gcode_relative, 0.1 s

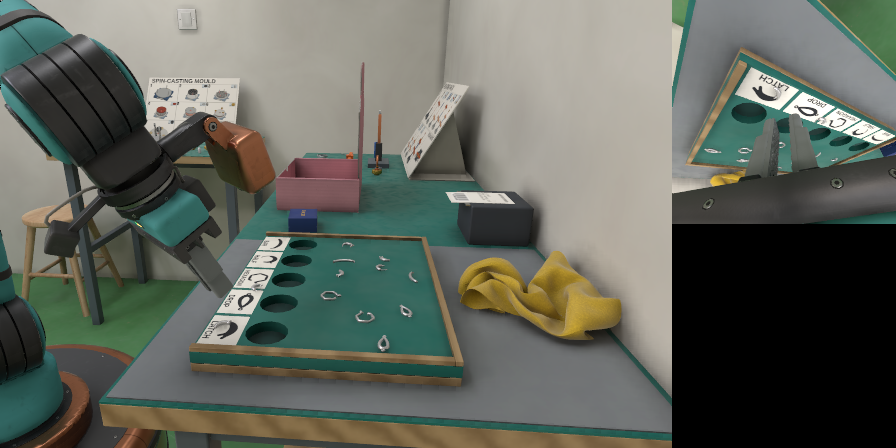R 566 -18 80, 20 43 -88, -91 41 0, 13. Camera 870 -389 303, -37 87 -32, 92 40 1

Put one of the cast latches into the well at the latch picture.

G91 G1 X1.3 Y2.4 Z-13.0 A0.0 B0.0 C-1.5 S12.7
